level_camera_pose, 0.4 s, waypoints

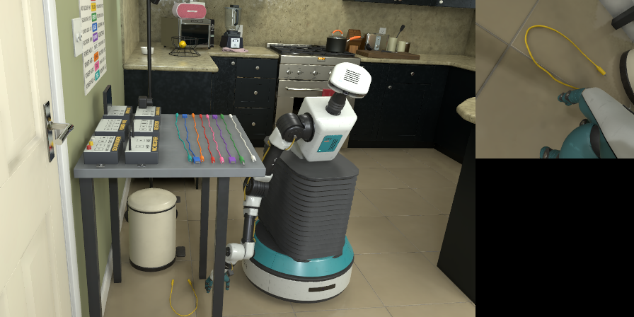R -1 1271 1691, 29 95 14, -96 28 8, 79, tips 15 26 124, 22 117 119, 5 122 122, -10 40 66, -22 39 59. Base. Camera 1338, 2 34 94, 100 -6 0
R500818673529595514404528508079t500500500i500500500m500500500r500500500l500500500 B500500500

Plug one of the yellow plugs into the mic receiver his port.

Rt500499500i500501499l501500499 B502428496
